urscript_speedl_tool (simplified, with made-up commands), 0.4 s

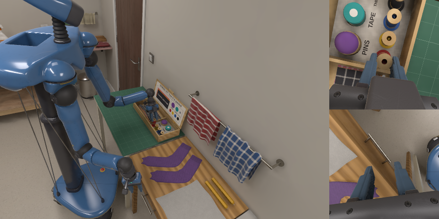R -54 1016 592, 26 97 1, -97 26 -3, 40. L 19 1028 1220, 22 91 -34, -83 0 -55, 29. Base. Camera 1108, 6 60 80, 99 -10 0

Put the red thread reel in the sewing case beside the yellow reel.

right: speedl(in_tool([0.000, 0.000, 0.000, 0.00, 0.00, 0.00]), a=5)
right: rq_move(146)
left: speedl(in_tool([-0.003, 0.000, 0.010, 0.00, 0.00, 0.00]), a=5)
left: rq_move(192)
set_base([0.000, 0.000, 0.000])
